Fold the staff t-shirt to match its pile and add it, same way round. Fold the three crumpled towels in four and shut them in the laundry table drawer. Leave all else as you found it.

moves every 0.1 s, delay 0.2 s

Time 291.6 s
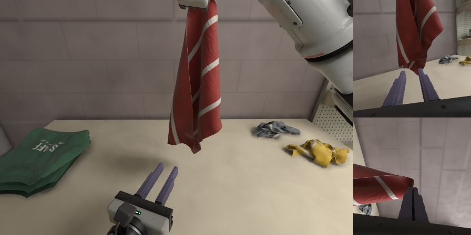C527 R516481370523518596519403514002e559516294 L497585341535496594594500465032e406607251 E500527

R499499501501501500500
R500499500 L500499500501500500500
hold
hold
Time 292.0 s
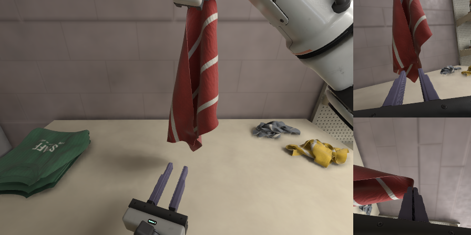C527 R516480371525516595520403511002e557515293 L501584340533486593594500467032e411610249 E500527

hold
hold
R500500501
L499499500
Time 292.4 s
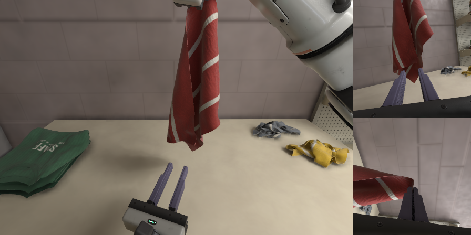C527 R516480371525516595520403511002e557515293 L501584340533486593594500467032e411610249 E500527

R500500501
hold
hold
hold
